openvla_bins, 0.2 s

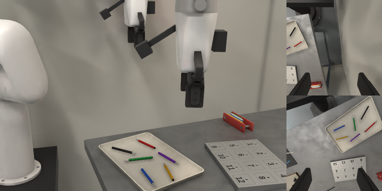R 93 -7 598, -1 95 32, 3 -32 95, 87. L -23 -168 954, -1 95 32, -23 -31 92, 89. Camera 395, 1 -95 -32

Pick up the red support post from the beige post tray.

114 130 159 128 149 135 178 128 128 128 128 128 128 255
